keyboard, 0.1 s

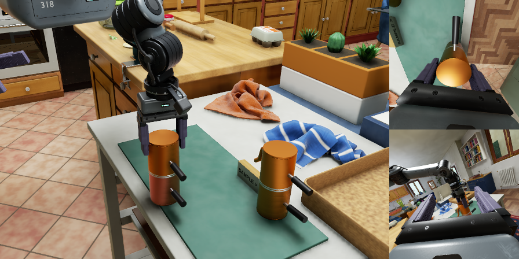R -375 252 713, 96 -24 -17, -11 24 -96, 94. L -67 413 696, -1 100 3, -93 0 -36, 72. Base. Camera 1368, 0 47 88, 100 0 0

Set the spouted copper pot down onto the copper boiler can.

L> r1 z16
